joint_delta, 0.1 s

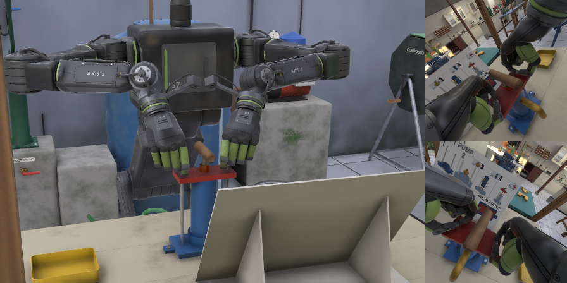R joints 92 51 -91 111 61 -67 74, 528 -168 181, 1 19 -98, 100 -7 0, 1, tips 18 35 105, 19 58 109, 6 43 68, -10 40 60, -21 40 54. L joints 92 21 -93 92 68 -50 52, 534 -67 181, -2 -20 -98, -84 53 -9, 2, tips 18 -34 106, 19 -58 108, 6 -44 68, -10 -40 61, -21 -40 54. Torso joints 404. Base. Camera 1591 -519 612, -89 35 -30, 36 93 1

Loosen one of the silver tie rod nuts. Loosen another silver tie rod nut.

R483545505471609656198499t501506498i502491495m500500497r500501497l500500498 L500457516512411341767498t501492497i501508496m500500498r500500498l500500498 T498 B500500500
